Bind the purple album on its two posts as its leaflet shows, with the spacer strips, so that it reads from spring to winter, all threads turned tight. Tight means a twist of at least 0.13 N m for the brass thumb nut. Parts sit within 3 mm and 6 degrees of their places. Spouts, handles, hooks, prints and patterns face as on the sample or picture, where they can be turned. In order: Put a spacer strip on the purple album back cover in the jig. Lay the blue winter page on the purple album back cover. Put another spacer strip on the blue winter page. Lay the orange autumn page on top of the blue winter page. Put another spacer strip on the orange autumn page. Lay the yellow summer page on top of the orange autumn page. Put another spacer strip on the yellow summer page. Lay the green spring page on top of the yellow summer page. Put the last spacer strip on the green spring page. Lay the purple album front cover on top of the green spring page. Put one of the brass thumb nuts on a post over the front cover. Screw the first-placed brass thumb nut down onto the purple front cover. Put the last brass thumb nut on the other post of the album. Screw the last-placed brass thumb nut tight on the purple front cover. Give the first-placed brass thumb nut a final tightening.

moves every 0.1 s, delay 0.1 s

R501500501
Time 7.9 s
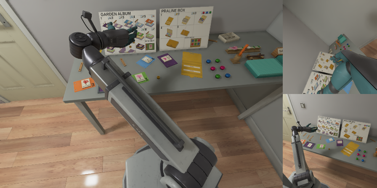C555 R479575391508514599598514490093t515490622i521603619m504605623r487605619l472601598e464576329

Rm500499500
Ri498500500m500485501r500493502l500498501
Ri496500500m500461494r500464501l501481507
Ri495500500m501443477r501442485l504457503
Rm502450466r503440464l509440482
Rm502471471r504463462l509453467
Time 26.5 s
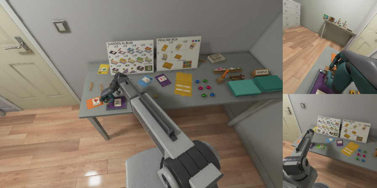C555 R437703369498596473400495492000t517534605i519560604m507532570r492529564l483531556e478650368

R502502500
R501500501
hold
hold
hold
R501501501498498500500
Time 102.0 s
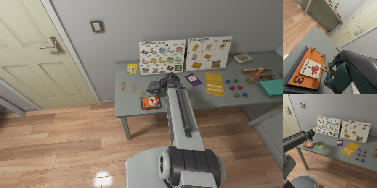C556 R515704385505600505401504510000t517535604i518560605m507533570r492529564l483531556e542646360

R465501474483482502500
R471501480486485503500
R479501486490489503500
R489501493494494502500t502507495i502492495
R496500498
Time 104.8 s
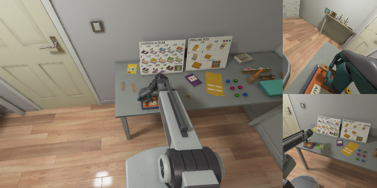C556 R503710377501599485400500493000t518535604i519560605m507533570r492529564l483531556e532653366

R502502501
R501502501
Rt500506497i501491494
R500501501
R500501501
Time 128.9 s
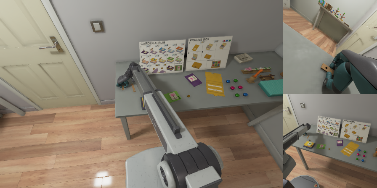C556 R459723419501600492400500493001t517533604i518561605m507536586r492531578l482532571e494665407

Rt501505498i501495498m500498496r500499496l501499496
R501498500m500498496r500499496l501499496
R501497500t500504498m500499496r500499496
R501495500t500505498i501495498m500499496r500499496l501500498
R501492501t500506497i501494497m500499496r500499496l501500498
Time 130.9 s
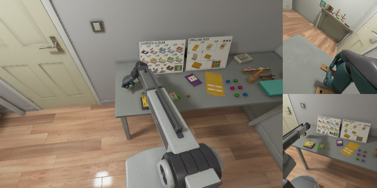C556 R476708403504600491400503494000t518534605i519560604m507532570r492528564l482531557e508651390

R537490466499499497500
R537493466498500497500
R537495466
R535497467499500498500
R533498470499500497500
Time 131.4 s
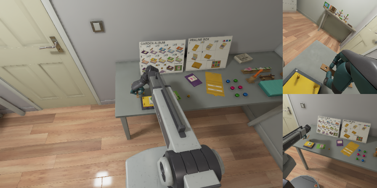C556 R494704385507599491400506494000t518534605i519560604m507532570r492528564l482531557e523647372

R526499476
R519500483
R511500491499499499500
hold
R501500501
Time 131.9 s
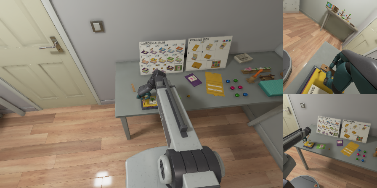C556 R503703377509599490401509494000t518534605i519560604m507532570r492528564l482531557e528646365

hold
hold
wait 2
R501505499
R502510498499501500500
R502511498
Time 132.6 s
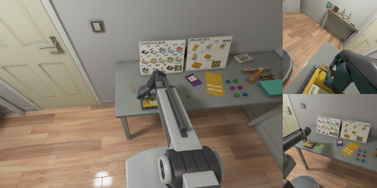C556 R503706377509599489401509494000t518534605i519560604m507532570r492528564l482531557e529648364

R502509499
R501506500
hold
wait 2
R500501500
R500503500
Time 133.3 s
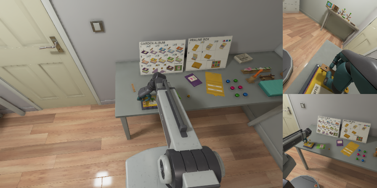C556 R503708377509599489401509494000t518534605i519560604m507532570r492528564l482531557e529650364

R500505500
R501505501
R501503501
hold
hold
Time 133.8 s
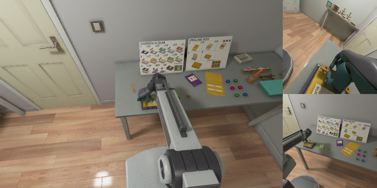C556 R503710376509599489401509494000t518534605i519560604m507532570r492528564l482531557e529651364

R500501501498500500500
R500502501498499500500
R501502501
R501502501499500500500
hold
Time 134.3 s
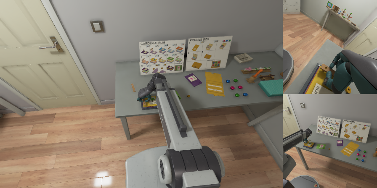C556 R503711376509599487401509493000t518534605i519560604m507532570r492528564l482531557e529652365

R500501501
R500501500
hold
R500501500
R501501501
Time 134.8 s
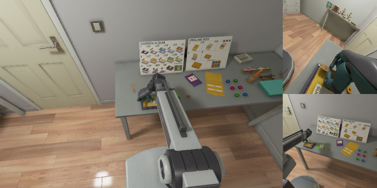C556 R503711376509599486401509494000t518534605i519560604m507532570r492528564l482531557e529652366

R501501501
R501501501
R500501501
R500502501
R500506501
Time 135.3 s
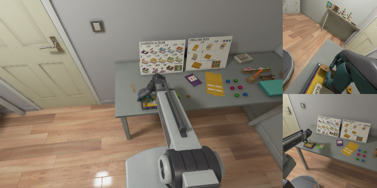C556 R503712376509599486401509494000t518534605i519560604m507532570r492528564l482531557e529653366

R501509501
R501506501
R500502500
hold
hold
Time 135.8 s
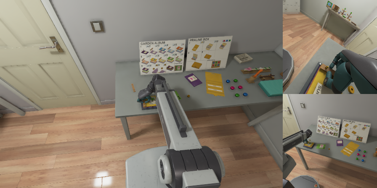C556 R503714376509599486401509494000t518534605i519560604m507532570r492528564l482531557e529655366

R501500501t499506496i501494497r500500499
Rt500502499i501498499
Rt500499500i500501500r500500501
Rr499500500
Rt500498500i499501500r499500500
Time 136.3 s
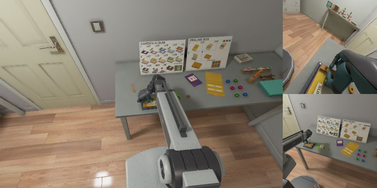C556 R503714376509599486401509494000t518534604i519560604m507532570r492528565l482530557e529655366

Rt500497500i499504501m500501506r500500503l500500502
Rt500495501i499505501m500502511r500501506l500501508
Rt500497499m500501507l500500506
Rm500500507l500501509
Rt500500499m500501505r500502505l500501506
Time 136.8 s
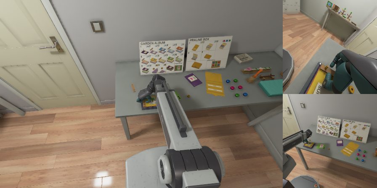C556 R503714376509599486401509494005t518529604i518566606m507533580r492529571l482531564e529655366

Rm500501505r500502505l500501506
Rr500501503
Rm499501503r500501503l501501502
Rm499501502l501501502
R500499501m500501502
R500493501m500502501
R501487501t500499500i500502499
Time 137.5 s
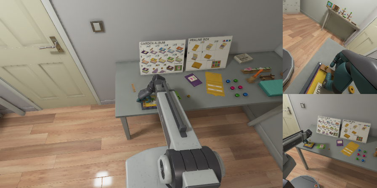C556 R503714376509599486401509494006t518529604i518566606m506535586r492532578l482532570e529654366

R504480501t499495501i499505500
R510477503500499501500t499492501i499508500
R526484509501496502500t499491502i499510500
R542496514502494503500t499492502i499509500
R551503517503493503500
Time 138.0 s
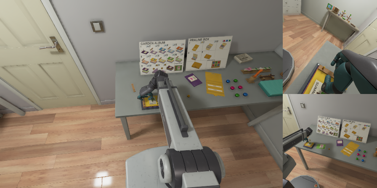C556 R513705380507599489401506489023t517519606i517577605m506537586r492532578l482532570e537648368

R554505518503492502500
R554505518503492502500
R554505518503492502500
R554505518503493502500
R554505518502493502500
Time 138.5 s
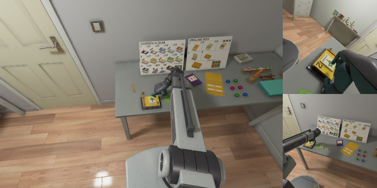C556 R537707387503600495403502477026t516517607i516579605m506537586r492532578l482532570e561651378

R552505517502492501500
R548505516503493501500
R539504513503494501500
R528503510502496500500
R515501506
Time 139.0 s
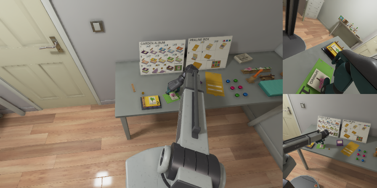C556 R561710395500600500406500466026t516517607i516579605m506537586r492532578l482532570e580653386

R506500503500499500500
R501500501
hold
hold
hold
hold
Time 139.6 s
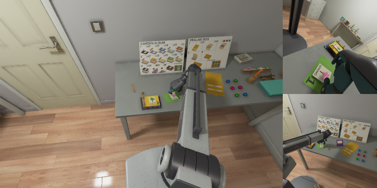C556 R563710396500600500406500465026t516517607i516579605m506537586r492532578l482532570e581653387

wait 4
R499511500
R499522499
R500526500
R500524500
R500518500
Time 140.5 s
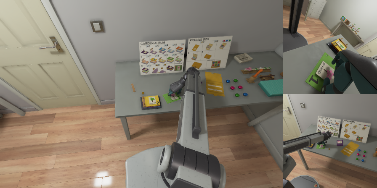C556 R563719396500600500406500465026t516517607i516580605m506537586r492532578l482532570e581661387

R500513500
hold
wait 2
R500501501t500499501i500499501
R500499501t500501500i500498500
Rt500504499i500495499m500499499r500499498l500500499
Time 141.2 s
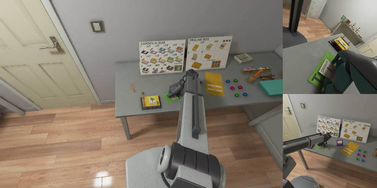C556 R563722396500600500406500465026t516517607i516580605m506537586r492532578l482532570e581663387

Rt501506499i501495499m500498496r500499496l501499497
Rl501499496
Ri501495499m500498496r500499496l502499496
Rm500498496r500499496l501500496
Rt500505499i500495499m500499496r500499496l501500497
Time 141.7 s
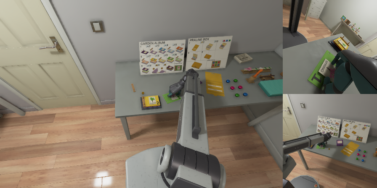C556 R563721396500600500406500465021t517519606i517577605m506534582r492531574l483531566e581663387

Rt500506499i500494499m500499496r500499496l501500497
Ri501494499m501499496r500499496l501500496
Rt500506498m501499496r500499496
Rm500499496r500499496l501500497
R500498500m500499496r500499496l500500497
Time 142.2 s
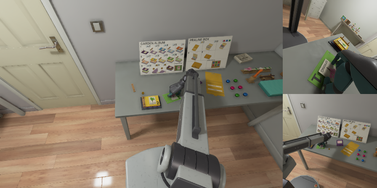C556 R563721396500600500406500465020t516519606i517577605m507532575r492529569l483531560e581663387

R500495500
R500492501m500500497r500500497
R500490501
R500488500
R500488500m500501499r499500498
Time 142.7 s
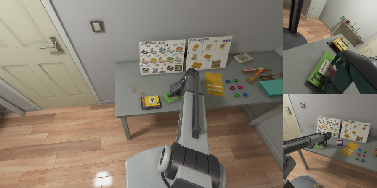C556 R563718396500600500406500465020t516520606i517577605m507532571r492529565l483531557e581659387

R500492500
hold
hold
R500500501
R498499501t501507499i501492498
R487494499500502500500t501508498i501490497
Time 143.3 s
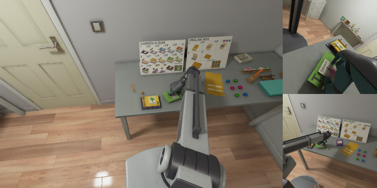C556 R563715396500600500406500465020t517520606i517577605m507533570r492528564l483531557e580658387

R474488496499505500500
R462484493498507500500t500509497i501490497
R454483491498508500500
R449484490499508500500
R448487490499509501500
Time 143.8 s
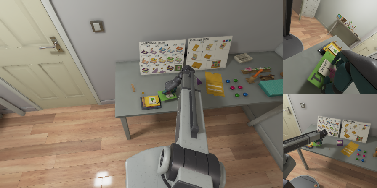C556 R546708392501600498403500475020t517520606i516577605m507533570r492528564l483531557e564651380

R449491491498509501500
R451495492498509501500
R460498494499507501500
R472500495499505501500
R485500498
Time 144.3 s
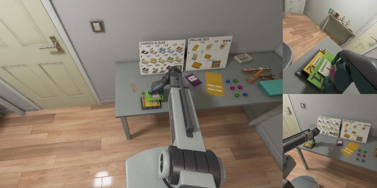C556 R522705388500600495401500489020t517520606i516577605m507533570r492528564l483531557e547649373

R495500500
hold
hold
hold
hold
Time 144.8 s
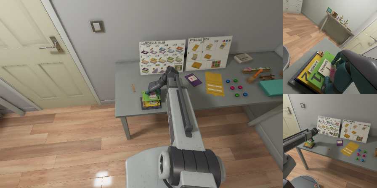C556 R520705387500600495401499490020t517520606i516577605m507533570r492528564l483531557e546649373

hold
R500502493
R500504487499499500500
R500506486499498500500
R500507489
R500505494
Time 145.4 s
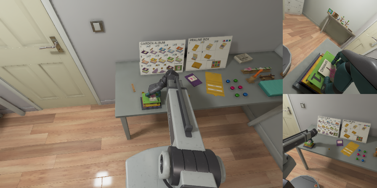C556 R520707382500600494401499488020t517520606i516577605m507533570r492528564l483531557e546650369

R500502498500499500500
hold
hold
R501501501
R501502501
R500503501
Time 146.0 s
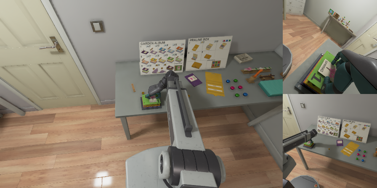C556 R520708381500600494401499487020t517520606i516577605m507533570r492528564l483531557e546651368

R500504501
R500504501
R501504501t499509497i502489496
hold
hold
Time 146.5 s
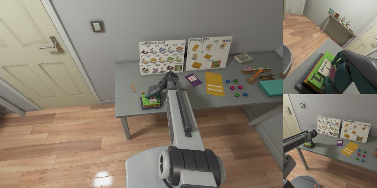C556 R520709382500600494401499487020t517520606i517577605m507533570r492528564l483531557e546653369

hold
R500501500
hold
R501502501
hold
R500502501
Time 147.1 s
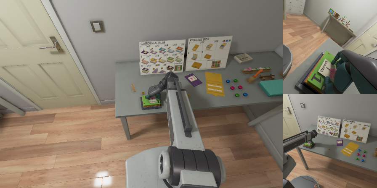C556 R520710382500600494401499487020t516520606i517577605m507533570r492528564l483531557e546653369

R499501501
R499501500
hold
R500501499
R501501500
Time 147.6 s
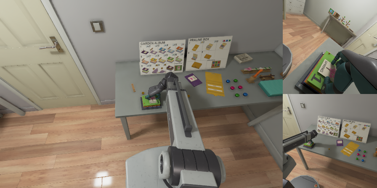C556 R519710381500600494401499487020t516520606i517577605m507533570r492528564l483531557e546653368

R501501501
R501501502
R500501502
R500502502
R500504501
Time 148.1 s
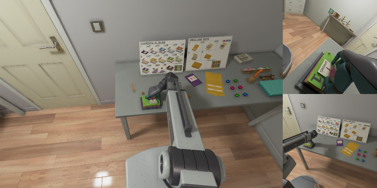C556 R520711382500600494401499487020t516520606i517577605m507533570r492528564l483531557e546654369

R500506500
hold
hold
hold
Rt500504499i501494498r500500499
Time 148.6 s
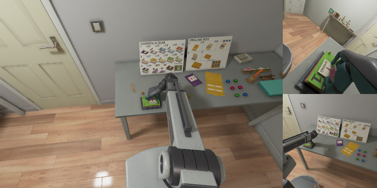C556 R520713382500600494401499487020t516520606i517577605m507533570r492528564l483531557e546655369

Rt499500500i500501500r500500499
Rt500499500r499500500
Rr499500500
Rt500499501i500502500r500500499
Rt500498501i500502501r500500499
Rt499497501i499503502
Rt499497501i499501502m500500505r500500503l500500503
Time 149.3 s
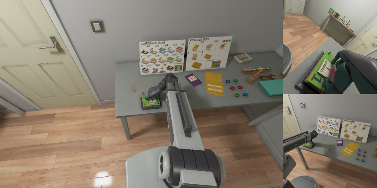C556 R520713382500600494401499487024t516517607i517580606m507533570r492528565l483531557e546655369

Rm500501506l500500505
R501499500t500499500r500500503l500500504
Rr500501502
R501498501m500500501l500500502
R500495501
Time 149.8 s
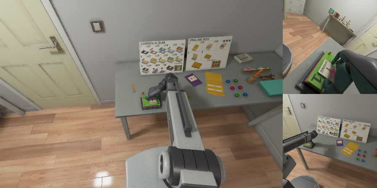C556 R520712381500600494401499487027t516515608i516580607m507534576r492529569l482531561e546655369

R500489501m500500503r500501503l500501502
R496485505t501504498i501497498m499503511r499502508l500502509
R488484513499499500500t501507497i501494498
R477489523499497499500t501509497i501491499
R468498532500496499500t501503499i500499499m500501502
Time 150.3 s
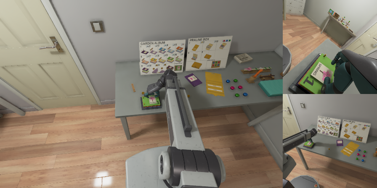C556 R515706386501600493401500485019t516522605i517574606m506536587r491531578l482532570e541650374

R462505537500496500500t500504499i500497499m500500499r500500498l501500500
R461507538500496500500t500501499i500497499m501500500r501500500l500500501
R461507539500496500500t500503499i500495500r501500500
R461506539500496501500t501500500i500499500m500500501r500500501
R462506538499496501500t500502499i500497499m500500499r500499498l501500499
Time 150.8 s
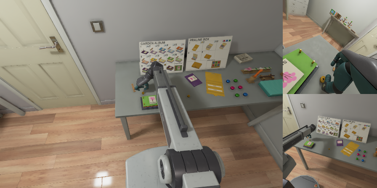C556 R495708405502600493402500478013t517525604i517570605m507536587r492531578l481532571e524653395

R463507537500496500500t500499500i500499500m499500500r499500500l501500500
R468506532500496500500i500500501
R476504525t500503499i500497499m500500499r500500499l501500500
R486503516500498501500t500501500i500499500m500500501r500500499l500501501
R494501507t500501500i500498500m500500501l500501500
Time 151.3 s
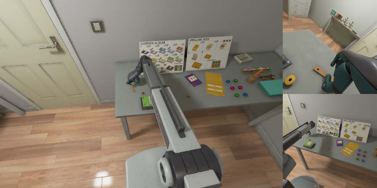C556 R481711420503600492404500472010t517527603i518568605m506536586r491531578l482532570e510655412

Ri500500501r500500501
Rr500500501
R501500500r500499500l501500501
Rr500500499
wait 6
R503509494500501500500
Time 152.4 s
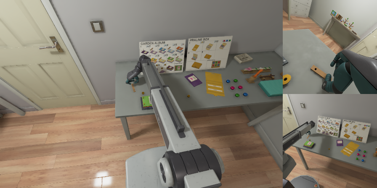C556 R480711420502600492404500472011t517527604i518568606m506536587r491531578l482532571e510656412

R506518489
R507524487
R505523490
R503519494
R501512498
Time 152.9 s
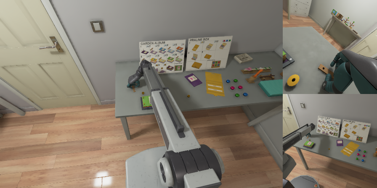C556 R482721415502600492404500472011t517527604i518568606m506536587r491531578l482532571e512664407

R501506500
hold
Ri500501500
hold
Rt501501500i500499500
Rt501505500i500496500
R501500501
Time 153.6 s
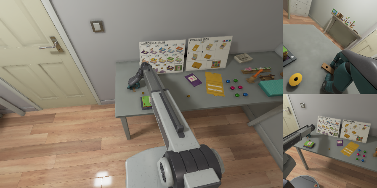C556 R482723415502600492404500473009t518528604i518567604m506536587r491531578l482532571e512666407

Ri500496500
Rt500502500i501496500
Rt500502500i501496500
Rt500502500i501496500
Rt500501500i499500500
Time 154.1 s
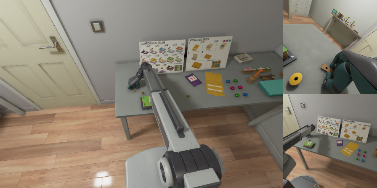C556 R482723415502600492404500472001t518532604i519562605m506536587r491531578l482532571e512665407

Rt500501499i500498499m500500499l500500499
R500499500t500502498i500497498m500499496r500499496l501499497
Rt500503499i501495498m500498496l501499496
Rt500503499m500498496r500499496l501499496
R501499500t500504499i501495498m500498496r500499496l501500497
R501497500m500499496r500499496l501500497
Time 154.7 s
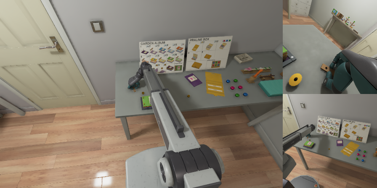C556 R482722415502600492404500472000t518533604i519560604m506534582r492530574l482531565e512665407

R501495501t500505498m500499497r500499496
R501492501t500506497i501495498m500499497r500499496l501500498
R501489500i501494497m500499496r500499496l501500498
R500487500t500507496i501493496r500499496l501500497
R500487501i501492496m501500496r500500496l501500497
